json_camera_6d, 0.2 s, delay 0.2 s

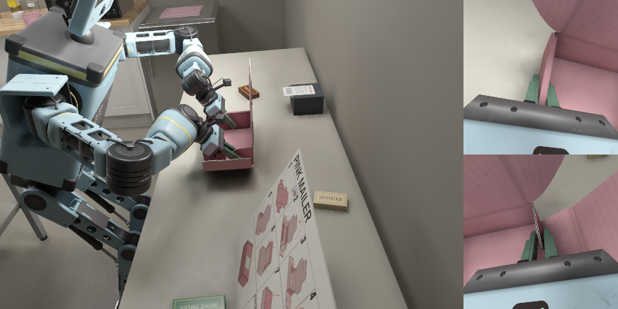R 19 8 1145, 77 52 38, 1 58 -82, 14. L 5 -110 1338, 63 64 44, -1 57 -82, 10. Base. Camera 1537, -9 -82 -57
{"right": {"position": [0.019, 0.008, 1.145], "rotation": [0.639, -0.630, -0.441, 0.009, 0.579, -0.815], "gripper": 0.014}, "left": {"position": [0.005, -0.110, 1.338], "rotation": [0.776, -0.516, -0.362, -0.006, 0.568, -0.823], "gripper": 0.010}, "base": [0.000, 0.000, 0.000]}

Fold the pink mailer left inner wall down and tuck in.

{"right": {"position": [0.014, -0.021, 1.124], "rotation": [0.641, -0.627, -0.443, 0.004, 0.580, -0.815], "gripper": 0.018}, "left": {"position": [0.011, -0.093, 1.353], "rotation": [0.764, -0.534, -0.363, 0.009, 0.571, -0.821], "gripper": 0.009}, "base": [0.000, 0.000, 0.000]}
